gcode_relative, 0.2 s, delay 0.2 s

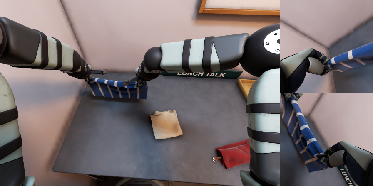R 536 2 188, 0 1 -100, 98 21 0, 0, tips 15 33 104, 17 47 106, 4 46 104, -11 42 103. L 554 231 188, 1 -1 -100, -95 -33 -1, 1, tips 13 -32 104, 18 -47 105, 3 -46 105, -11 -43 103. Base. Head 0 53. Camera 127 3 652, 61 0 -80, 0 -100 0

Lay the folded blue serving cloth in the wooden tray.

T1 G91 G1 X-0.2 Y-0.4 Z0.1 A0.0 B0.0 C0.0 S0.2
T2 G91 G1 X-0.2 Y-0.4 Z0.2 A0.0 B0.0 C0.0 S0.0
M100 (base) -1.0 -25.6 -0.2
